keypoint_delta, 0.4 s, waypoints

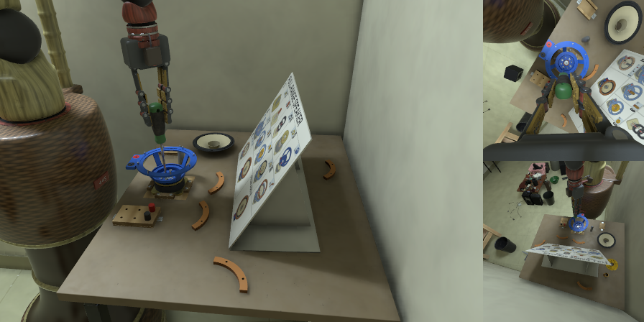R -204 322 790, 2 100 0, 83 -2 55, 31. Camera 539, 0 49 87, 100 1 0

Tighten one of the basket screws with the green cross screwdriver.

R502500498542499486455501514
